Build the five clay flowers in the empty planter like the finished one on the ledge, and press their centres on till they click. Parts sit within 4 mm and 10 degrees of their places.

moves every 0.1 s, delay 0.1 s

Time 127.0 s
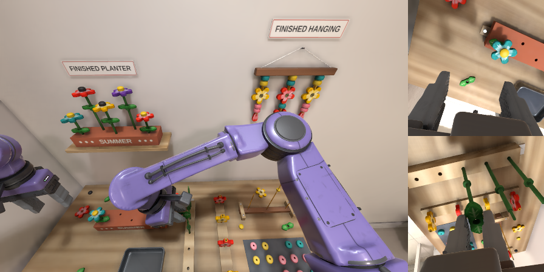C537 R480614297536592514492488599019e542545310 L387603298500600500596500527063e369562217

R429514514500500503500e442530486
R433520521500500504500e448538486
R442525524e455540486
R453526525501500504500e463537487 L501500500
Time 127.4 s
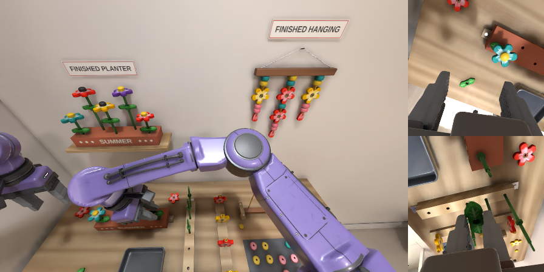C537 R457618301535593513493489599019e523553305 L386603300500600500596500529063e370560218

R466523520
R478519515
R489512509
hold
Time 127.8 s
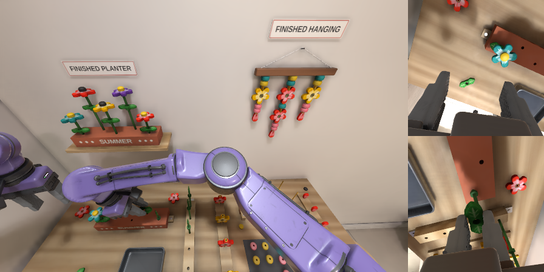C537 R446625306532594513493488599019e512563300 L386603299500600500596500529063e370560218

hold
R500501501
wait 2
R511502502499501500500
R522504502498502499500
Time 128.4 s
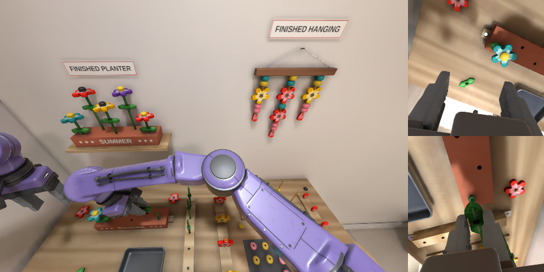C537 R445626307532594514493488599019e511565300 L386603299500600500596500529063e370560218

R528505503497503499500
R526506503497503499500e521500516
R517509502
R509512501
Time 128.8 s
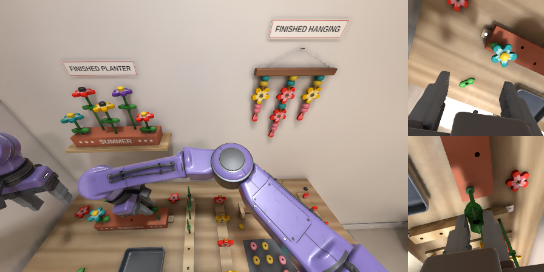C537 R452627308533594511495490599019e517563305 L386603299500600500596500529063e370561218

R503513500
R501513500
R500512500
R500511500
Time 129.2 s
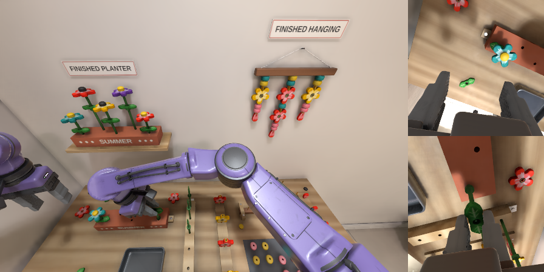C537 R455631308533594510496491600019e519566306 L386603299500600500596500529063e370560218

R500508500
hold
hold
hold
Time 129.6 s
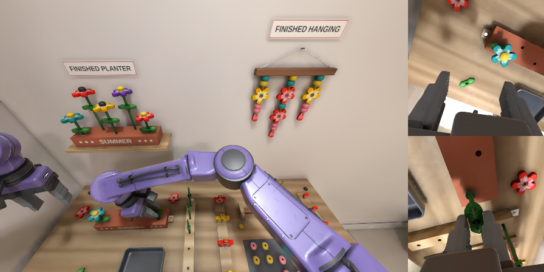C537 R454634308533594510496491600019e519567306 L386603299500600500596500529063e370560218

hold
R500508500
R500517500e499512501
R500525500e498517501
R500527500e498518501
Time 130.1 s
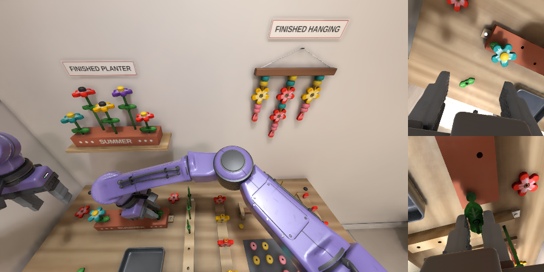C537 R454636308533594510496491600019e518568307 L386603299500600500596500529063e370560218

R501522500e499514501
R501515499500500500517e500512501
R500508500e499507500
R500504500
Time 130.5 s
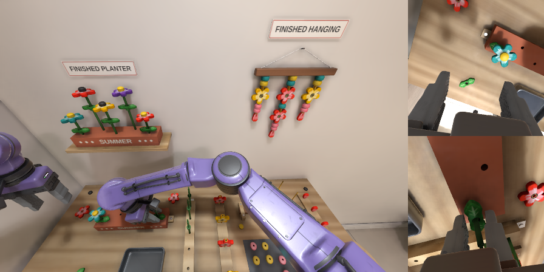C537 R455644308533594510496491600036e518573307 L386603299500600500596500529063e370560218

hold
R500499500
R500492500
R500482500
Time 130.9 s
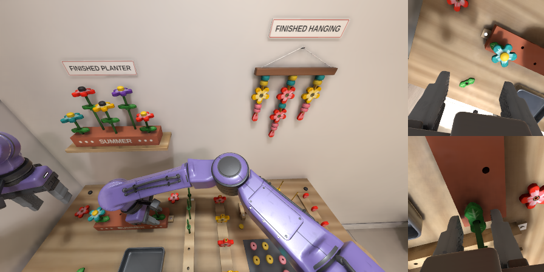C537 R454645308534594510496491600036e518574307 L386602299500600500596500529063e370560218

R500468500
R501457499e505473499 L501500499
R506450499500497502500e512469503 L507498497
R512448500500495503500e523469507 L516497494
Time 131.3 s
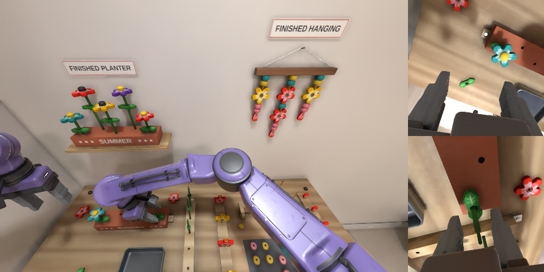C537 R454636308533594510496491600036e518568307 L386602299500600500596500529063e370560218

R525450499500491506500e539471515 L531499490
R538453499499488507503e553474519 L545503488501500500500
R550458497498486509500e567478521 L558510487503500500500
R557464496497485509500e574485519 L566515489505500501500
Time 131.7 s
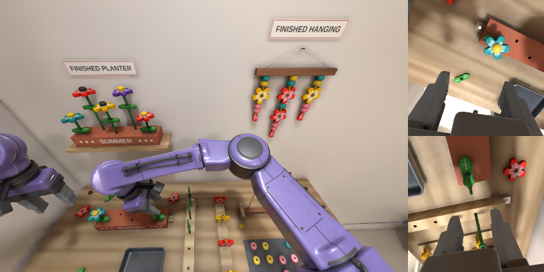C537 R461621308527595512489490599039e529559311 L394603297500600501596500529063e370560218

R563472493496485508500e579494516 L571520495508500501500
R566479491494485508500e581503511 L571523502510500501500
R568487490493485507500e583512506 L569528511512500500500
R569494490492486507500e584518499 L566531519513500500500
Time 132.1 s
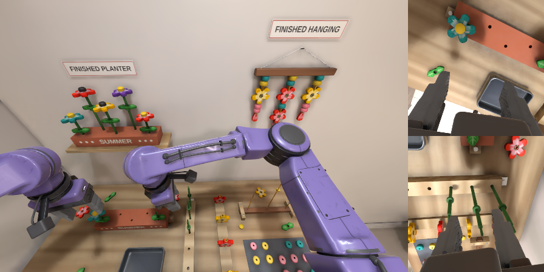C537 R479610307515598512473492596039e553556317 L415608295498600508596500529063e371557221

R570501490491486506500e584524492 L562536528514500500500
R570507490491485506500e584529484 L558539534514501500500
R569514491490485506500e583537476 L552542539512501500500
R567521493490485506500 L548544543510501500500
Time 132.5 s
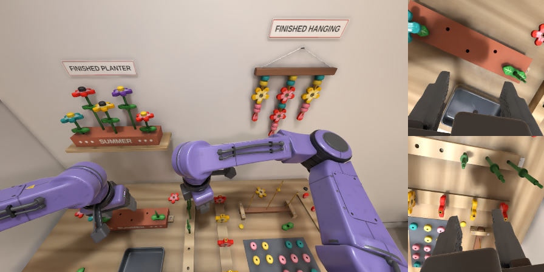C537 R501609304505600505459497591039e580563316 L435619303496598522595498530063e376548236

R565529496491485506500 L544547545507501499500e537503568
R561536499492485506500 L541548546e540512566
R554545501493485505500 L538550545498501499500e542521563
R547552503494485505500 L535550544492500500500e545528560
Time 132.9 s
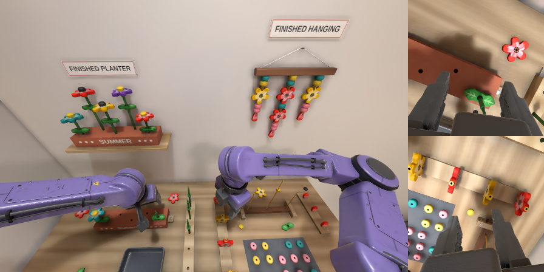C537 R522617303497600496444502583039e606576304 L449633317496595529596496529063e387547258

R537559504495486505500 L531548540488500500500e544532552
R528562504497486505500 L527543535487500499500e540534543
R518560503499489504500 L520534527489500499500e532529531
R511553502501491503500 L513525518492500499500e523523521
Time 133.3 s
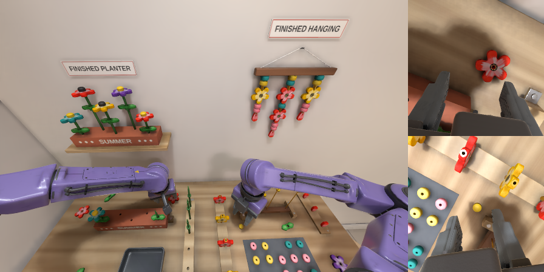C537 R535634304493599488431504573039e619583288 L459648330495598519596499529063e401556275

R505541501502495502500 L507515511
R502529500
R501517500
hold
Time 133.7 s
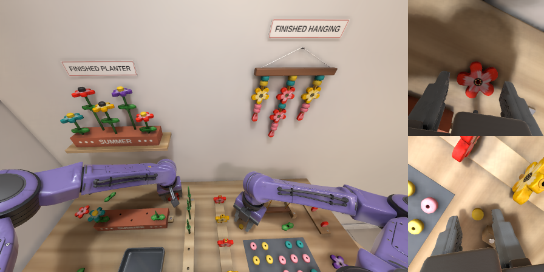C537 R538649305491599488426501567039e622586285 L462655335496599512596500529063e407562281

R500502500501500500500 L500500500500500500500
hold
hold
hold
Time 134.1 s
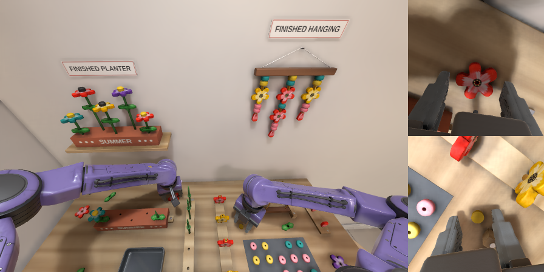C537 R538652305491599489426500567039e622587284 L463655335496599512596500529063e407562281

R500500500 L500503500
L500507500
L499510500
L499511501
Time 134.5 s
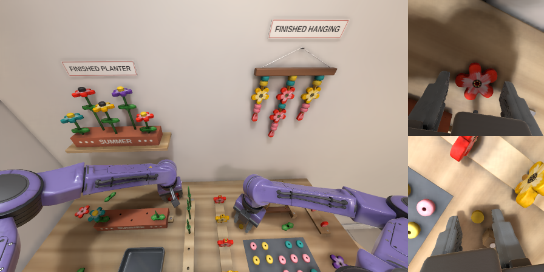C537 R538651305491599490426500567039e622587284 L463656335496599512596500529063e407562281

L499509501500501500500
L500507500
hold
hold
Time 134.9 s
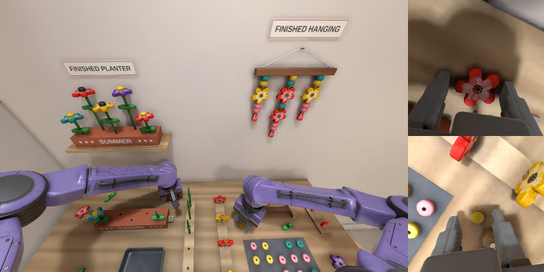C537 R538652305491599490426500567039e622587284 L462659335496599512596500528063e408564282

hold
L500500500500500500460
L500500500500500500460
L500500500500500500460
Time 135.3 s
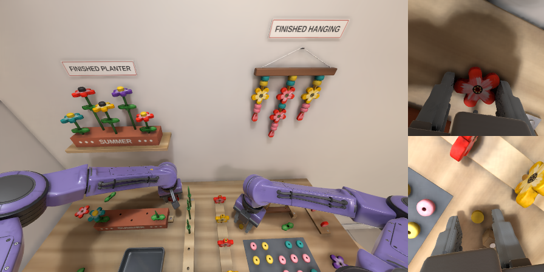C537 R538652305491599490426500567039e622587284 L462659335496599512596500528051e408564282

L500500500500500500490
L500499500500500500490
L500494499501501500490
L500486499502502500500
L500478495505506500500e489488491
L501471490507509500500e483483486
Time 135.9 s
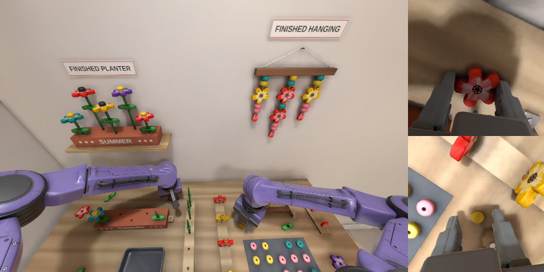C537 R538652305491599489426500567039e622587284 L462658335496599512596500527051e407563281

L501464482508514500500e479479481
L501457476507518501500e479475478
L501453469502520502500e479475476
L500453465497521503500
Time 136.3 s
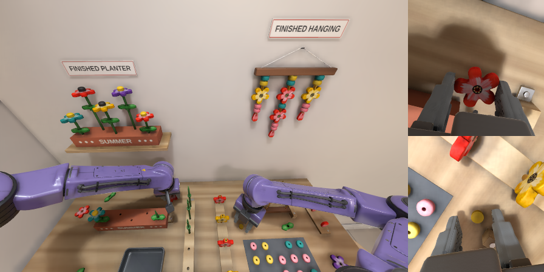C537 R538651305491599489426500567039e622587284 L463647330499598521599498515051e402556276

L499455463493521503500
L497458463491520502500
L494464467492518501500
L489471474494516501500e481495479
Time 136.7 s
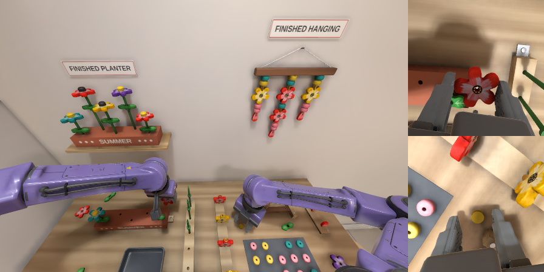C537 R538651305491599489426500567039e622587284 L463633319500599517600501492051e396549268

L484481487496514500500
L481490498498512500500
L484501504499510500500
L490509505500508500500
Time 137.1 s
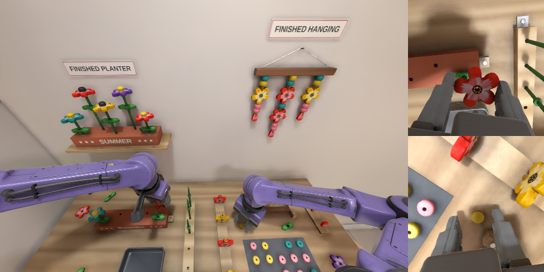C537 R538651305491599490426500567039e622587285 L459625313503599512597500475051e390549262

L495510503500506500500
hold
hold
L500501500
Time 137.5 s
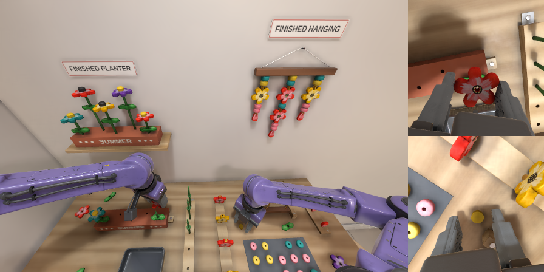C537 R538651305491599490426500567039e622587284 L456627314504599511595500468051e388551261

hold
hold
L498502492
L495503486
L493505482
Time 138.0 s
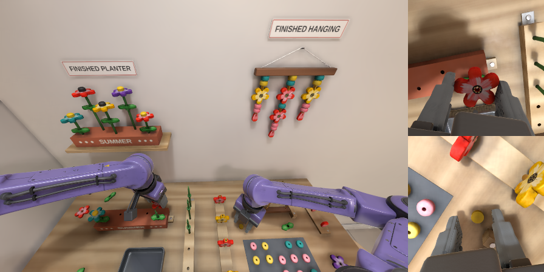C537 R538651305491599490426500567039e622587284 L456628314504599511595500468051e388551261

L493505483
L495506488
L498505494
L499506498
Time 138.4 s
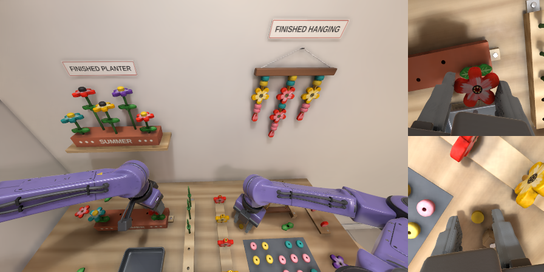C537 R538651305491599490426500567039e622587285 L454630309504599512595500468051e385552258

L500507500e498507502
Le498505501
L500503500
hold
